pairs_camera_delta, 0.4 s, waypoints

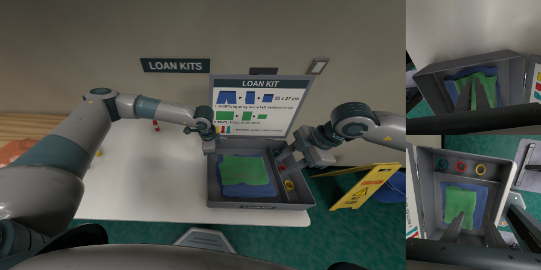R 312 119 531, -20 60 78, -2 79 -62, 50. L 59 112 661, 22 66 72, 8 -75 66, 10. Base. Head 7 49. Camera 720, 0 -66 -75

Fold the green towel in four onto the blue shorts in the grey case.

R: position x=+0 y=+0 z=+0 | L: position x=+30 y=+25 z=+29 rotation rx=+1.4 ry=-11.2 rz=+6.0 grip=-4 | base forward=+0 left=+0 turn_left=+0.0 | head pan=+0.0 tilt=-0.1
